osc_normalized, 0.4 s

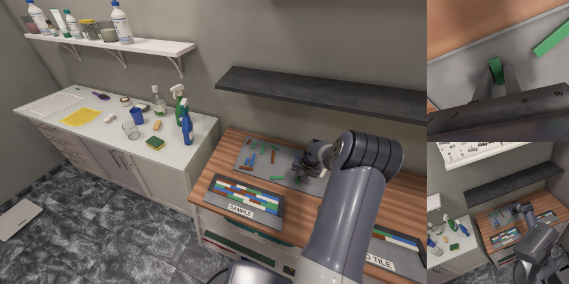R 613 -23 841, 1 0 -100, 5 100 0, 22. Base. Camera 18 187 1535, 67 29 -69, 40 -92 0

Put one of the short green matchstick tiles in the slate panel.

[0.000, 0.000, 0.000, -0.001, 0.003, 0.009, 1.00, 0.000, 0.000, 0.000]
